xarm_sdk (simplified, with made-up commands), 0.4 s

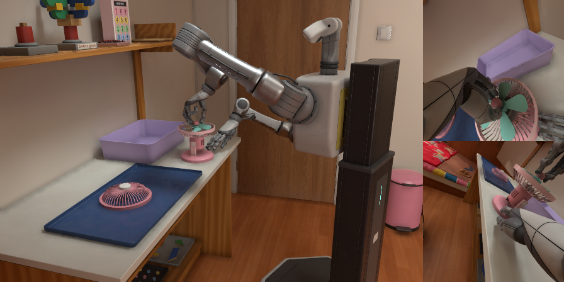R 574 -41 0, 1 5 -100, 10 99 5, 39, tips 30 105 101, 29 155 104, 5 165 110, -19 157 105. L 609 139 180, 0 -1 -100, -82 -57 1, 30, tips 15 -27 134, 25 -73 135, 6 -73 136, -11 -46 61. Base. Camera -539 1296 594, 64 -70 -30, -74 -67 -3
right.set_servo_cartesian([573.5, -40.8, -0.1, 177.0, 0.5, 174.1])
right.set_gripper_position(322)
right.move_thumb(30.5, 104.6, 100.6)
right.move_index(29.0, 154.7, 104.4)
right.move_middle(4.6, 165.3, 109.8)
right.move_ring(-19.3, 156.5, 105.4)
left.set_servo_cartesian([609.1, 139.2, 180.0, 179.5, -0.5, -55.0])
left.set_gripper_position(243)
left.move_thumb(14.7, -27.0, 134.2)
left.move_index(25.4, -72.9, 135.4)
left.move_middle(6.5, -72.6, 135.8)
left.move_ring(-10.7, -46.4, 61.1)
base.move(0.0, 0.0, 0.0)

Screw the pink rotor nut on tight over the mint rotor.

right.set_servo_cartesian([573.2, -42.1, -6.4, 179.9, 0.0, 174.1])
right.set_gripper_position(200)
right.move_thumb(30.4, 103.8, 101.1)
right.move_middle(4.6, 152.3, 123.0)
right.move_ring(-18.7, 155.9, 105.7)
left.set_servo_cartesian([609.6, 137.6, 180.2, 180.0, 0.3, -1.2])
left.set_gripper_position(247)
left.move_thumb(14.7, -28.0, 134.2)
left.move_index(25.4, -73.1, 135.4)
left.move_middle(6.5, -74.3, 135.8)
left.move_ring(-10.7, -44.6, 69.5)
base.move(-0.1, -0.1, 0.0)
